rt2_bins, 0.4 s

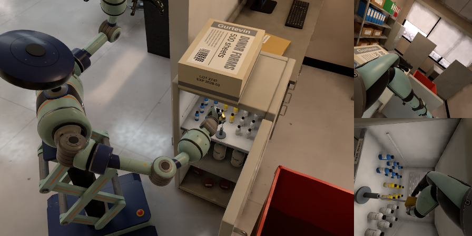R 762 -61 879, 80 14 -58, -7 99 13, 15, tips 14 26 124, 15 68 125, 6 43 69, -10 41 61. L 464 137 1420, -7 -92 -38, -100 8 -1, 96, tips 15 12 123, 21 -106 124, 4 -106 125, -13 -107 122. Camera 208 -994 2038, 21 64 -74, 95 -32 -1

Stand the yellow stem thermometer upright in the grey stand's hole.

0 129 129 124 128 128 128 255 128 128 128 128 128 128 128 128 128 128 128 128 128 128 128 128 128 128 0 128 128 128 128 128 128 128 128 128 128 128 128
